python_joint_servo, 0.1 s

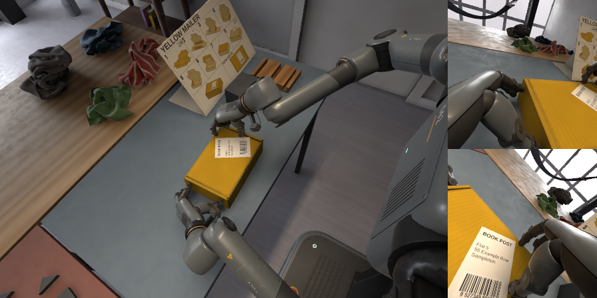R joints 35 50 -60 111 22 -57 55, 568 -98 88, 4 0 -100, 95 32 4, 43, tips 13 5 123, 27 86 125, 6 44 74, -13 40 66. L joints -10 13 -12 111 41 -46 29, 521 118 53, 11 -76 -64, -99 -14 0, 96, tips 15 11 122, 29 -101 125, 6 -103 124, -18 -102 121. Torso joints 731. Base. Camera 230 311 794, 37 -41 -83, -83 -55 -10
right.servo_j([0.607, 0.876, -1.055, 1.933, 0.390, -1.002, 0.958])
right.gripper.move(0.043)
right.move_thumb(0.013, 0.005, 0.123)
right.move_index(0.027, 0.086, 0.125)
right.move_middle(0.006, 0.044, 0.074)
right.move_ring(-0.013, 0.040, 0.066)
left.servo_j([-0.177, 0.227, -0.210, 1.943, 0.711, -0.796, 0.501])
left.gripper.move(0.096)
left.move_thumb(0.015, 0.011, 0.122)
left.move_index(0.029, -0.101, 0.125)
left.move_middle(0.006, -0.103, 0.124)
left.move_ring(-0.018, -0.102, 0.121)
torso.move(0.731)
base.move(0.000, 0.000, 0.000)

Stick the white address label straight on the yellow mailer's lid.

right.servo_j([0.600, 0.848, -1.062, 1.931, 0.365, -1.016, 0.989])
right.gripper.move(0.026)
right.move_thumb(0.017, 0.012, 0.124)
right.move_index(0.026, 0.079, 0.125)
right.move_middle(0.006, 0.044, 0.071)
right.move_ring(-0.013, 0.040, 0.063)
left.servo_j([-0.177, 0.212, -0.218, 1.938, 0.691, -0.788, 0.511])
left.gripper.move(0.080)
left.move_thumb(0.020, 0.005, 0.123)
left.move_index(0.029, -0.102, 0.124)
left.move_middle(0.006, -0.102, 0.125)
left.move_ring(-0.018, -0.103, 0.121)
